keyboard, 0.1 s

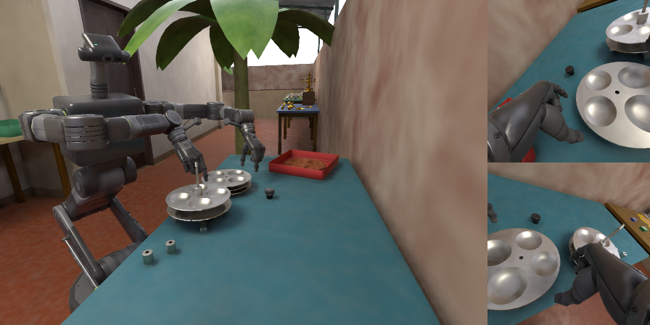R -172 322 904, 17 98 12, 58 0 -81, 53, tips 15 1 124, 15 93 126, 7 43 74, -10 41 66, -21 39 59. L 14 338 1036, -17 98 -12, -58 0 82, 56, tips 15 2 125, 15 -95 126, 6 -44 74, -10 -40 66, -21 -40 59. Base. Camera 407, -1 30 96, 100 3 0

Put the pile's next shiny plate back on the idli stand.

R> f2 z3
